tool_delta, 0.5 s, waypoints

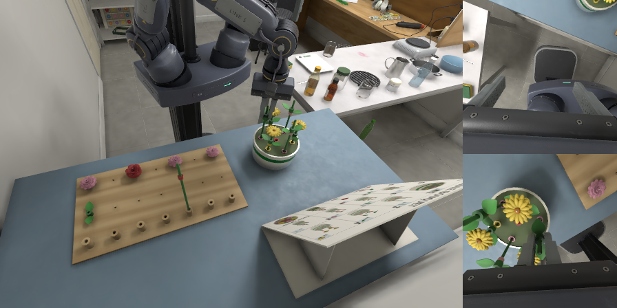R 134 446 545, 0 100 0, -99 0 17, 14. L 192 281 840, 0 100 0, -81 0 -59, 110. Camera 632, 4 76 64, 100 -6 0

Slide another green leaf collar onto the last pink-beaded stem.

R501500500500500500518 L500500500500500500500
